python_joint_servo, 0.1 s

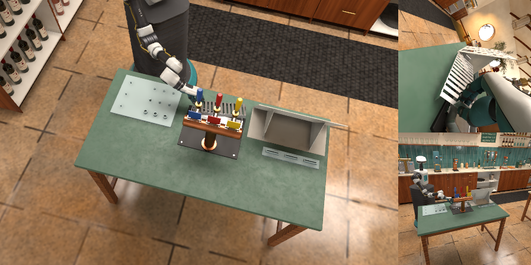R joints 39 3 80 35 -63 -66, 691 -165 40, 54 -3 -84, 49 82 29, 0, tips 14 40 124, 24 53 125, 7 54 125, -10 41 58, -21 40 53. Torso joints 293. Base. Camera 1427 -757 1552, -35 30 -89, 56 83 6
arm.servo_j([0.673, 0.045, 1.401, 0.606, -1.095, -1.153])
arm.gripper.move(0.000)
arm.move_thumb(0.014, 0.040, 0.124)
arm.move_index(0.024, 0.053, 0.125)
arm.move_middle(0.007, 0.054, 0.125)
arm.move_ring(-0.010, 0.041, 0.058)
arm.move_little(-0.021, 0.040, 0.053)
torso.move(0.293)
base.move(0.000, 0.000, 0.000)

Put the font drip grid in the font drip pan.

arm.servo_j([0.679, 0.085, 1.391, 0.718, -1.090, -1.148])
arm.move_thumb(0.017, 0.052, 0.120)
arm.move_index(0.022, 0.047, 0.122)
arm.move_middle(0.006, 0.047, 0.122)
arm.move_ring(-0.010, 0.041, 0.057)
arm.move_little(-0.021, 0.040, 0.052)
